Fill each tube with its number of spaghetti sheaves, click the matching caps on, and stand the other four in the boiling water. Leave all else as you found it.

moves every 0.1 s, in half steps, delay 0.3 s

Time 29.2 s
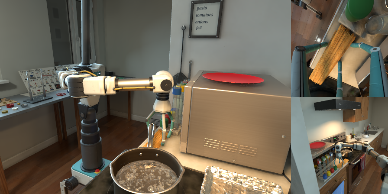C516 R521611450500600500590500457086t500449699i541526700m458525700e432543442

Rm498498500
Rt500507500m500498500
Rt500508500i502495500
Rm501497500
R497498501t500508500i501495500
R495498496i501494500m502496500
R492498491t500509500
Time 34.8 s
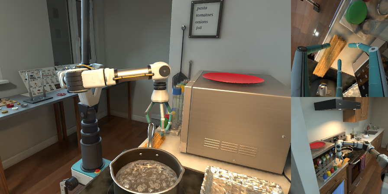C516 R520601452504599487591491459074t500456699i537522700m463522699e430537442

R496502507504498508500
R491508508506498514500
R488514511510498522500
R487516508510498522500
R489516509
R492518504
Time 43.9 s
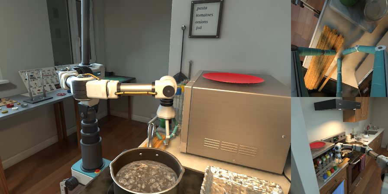C516 R525616444499600500589500454021t500483667i514508668m485508668e435546444

Rt500505500i496497500m505497500
Rt500505500i495497500m505497500
Rt500505500i495497500m504498500
Rt500501500i499499499m502499499
Rt500503498i496498497m505497497
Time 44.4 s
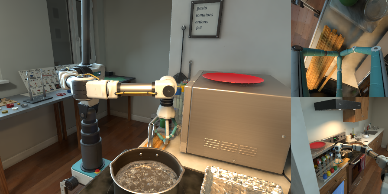C516 R525616444499600500589500454001t500492667i506504668m494503668e435546444

hold
hold
Ri496498498
hold
hold
hold
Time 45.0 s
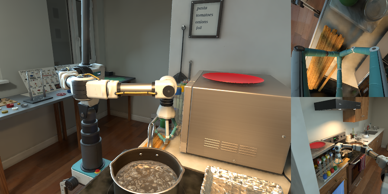C516 R525616444499600500589500454000t500494667i505503668m495502668e435546444

hold
R499494504t500502498i497499498m503498497
R499488504t500497499i502501499m498501498
R496476507t500492500i506504500m493504499
R493464510t500491501i508505501m492505500
R490456513
R489452515t500498500i503501500
R491450516
R491452516
R494464513
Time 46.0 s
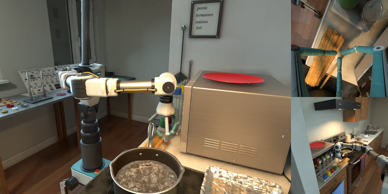C516 R524610445500600500589500454018t500484668i513508668m487507668e434543443

hold
hold
hold
hold
R495496503499498502500t500495500i505503500m495503500
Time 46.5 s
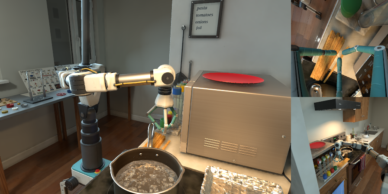C516 R523603447500600500589500454018t500484667i514507668m487508668e434541443

R494496505499498504500t500489500i510506500m490506500
R492494504t500485505i513508505m487508505
R494494505497498503500t500484520i514509520m486508520
R492494504497498503500t500485530i514508530m486508530
R492494504497498503500t500491522
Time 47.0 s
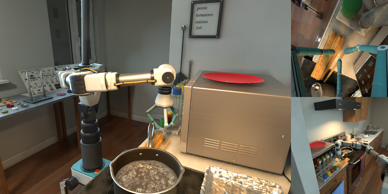C516 R522603448498600500589502455041t500473669i523513669m477513669e434540444

R492496504497498503500t500496510m497502510
R492494504497498503500t500499502m500500502
R492494504497496503500
R492494504
R494494506499498504500
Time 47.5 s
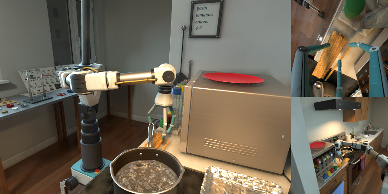C516 R521603447496600498590502456074t500457700i537521699m462522699e435540444

R494494506499498504500
R496492507499498504500
R495492509497498503500
R494492513497498503500
R495492517497498503500
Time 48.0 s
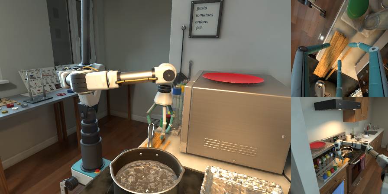C516 R519602448494600496591504458074t500457700i537521699m462522699e435539444

R495492524497498503500
R494494527497498503500e503490505
R493494529e505494504
R495494530499496504500e505494506
R495496524499498502500
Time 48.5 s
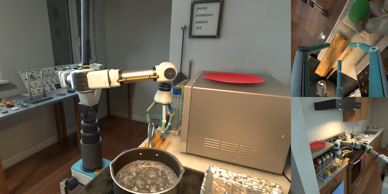C516 R518601451491599494591505459074t500457700i537521699m462522699e436538445

R498496514
hold
hold
hold
R495504503
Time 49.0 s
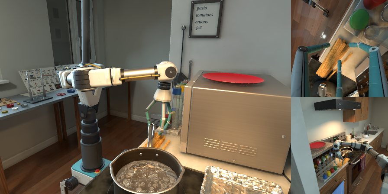C516 R518600454490599493591506460074t500457700i537521699m462522699e436536446

R490512505
R486518506
R484520505500498500500
R488520505
R492520504
R494514498
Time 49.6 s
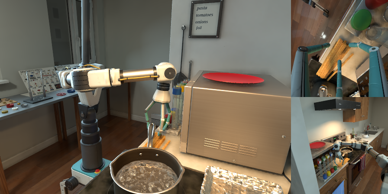C516 R516603455490599493591506460074t500457700i537521699m462522699e435538444

R494508492
R492500485
R493498481
R500496479
R507496479
